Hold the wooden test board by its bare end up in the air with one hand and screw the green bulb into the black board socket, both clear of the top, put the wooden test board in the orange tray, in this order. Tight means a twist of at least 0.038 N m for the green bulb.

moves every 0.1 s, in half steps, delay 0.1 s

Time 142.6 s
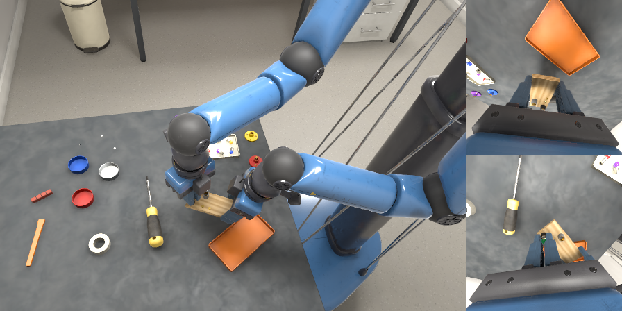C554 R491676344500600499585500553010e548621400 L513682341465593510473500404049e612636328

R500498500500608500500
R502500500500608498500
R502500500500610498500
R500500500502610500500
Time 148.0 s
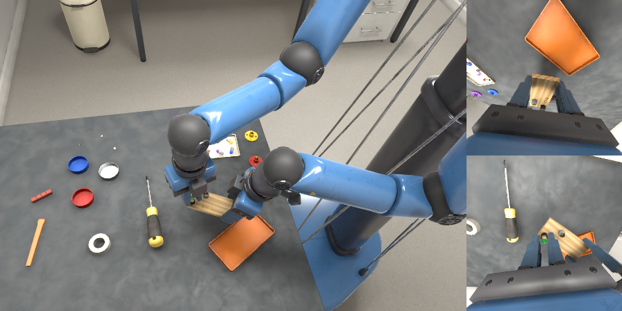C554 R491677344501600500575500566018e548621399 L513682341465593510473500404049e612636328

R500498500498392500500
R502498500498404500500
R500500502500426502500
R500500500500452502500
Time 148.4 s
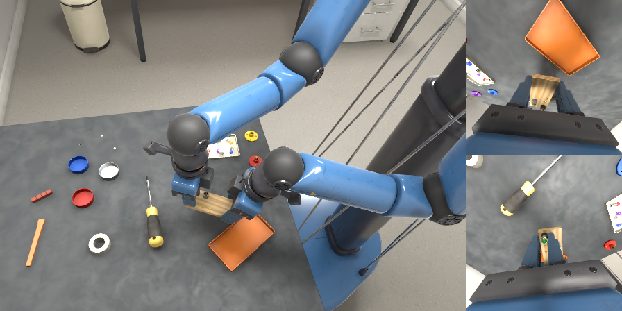C554 R491677344501600500510500600018e548621400 L513682341465593510473500404049e612636328

R500500500500480500500
hold
R500500500500500500500
hold
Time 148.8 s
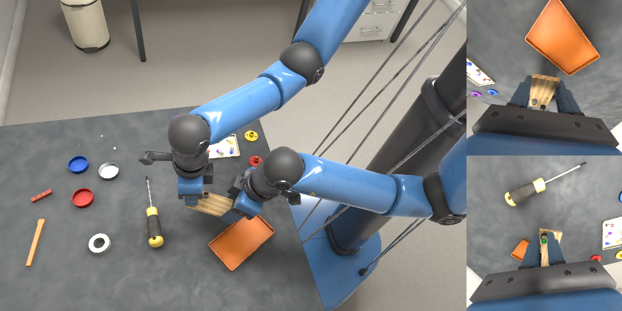C554 R491677344500600500495500600018e548621399 L513682341465593510473500404049e612636328

hold
R502498500500500500497
hold
R500500500
R500500500500500500497
hold
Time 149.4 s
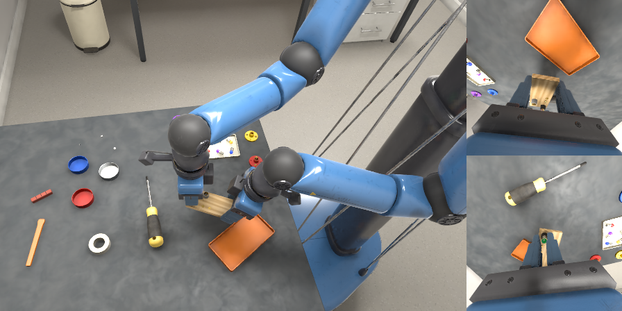C554 R491677344500600500494500600012e548621399 L513682341465593510473500404049e612636328

R500500500500500500497
hold
hold
R500498500500514500500
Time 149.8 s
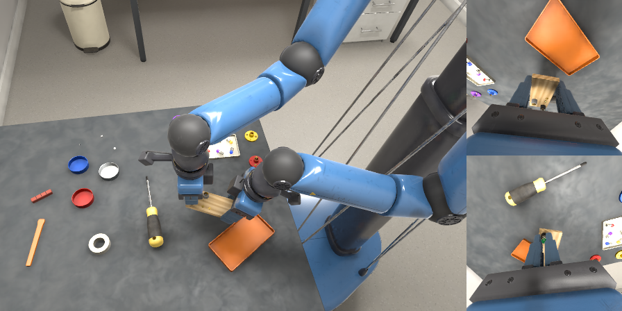C554 R491677344500600500494500600010e548621399 L513682341465593510473500404049e612636328

R500500500500536500497
R500500500500562500500
R500500500500588500500
R500500500500602500500
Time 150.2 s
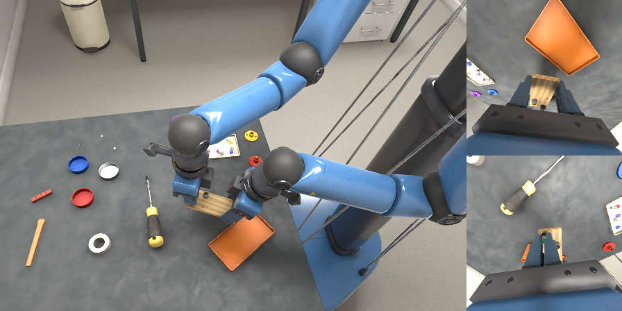C554 R491677344500600500539500592009e548621400 L513682341465593510473500404049e612636328

R500500500500608500500
R500500500500610500500
R500500500500608500500
R500500500500608500500
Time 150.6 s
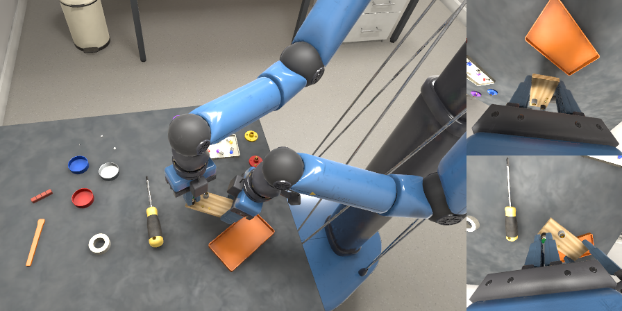C554 R491677344500600499594500535009e548621400 L513682341465593510473500404049e612636328

R500500500500610498500
R500500500500608498500
R500500500500608500500
R500500500502608500500
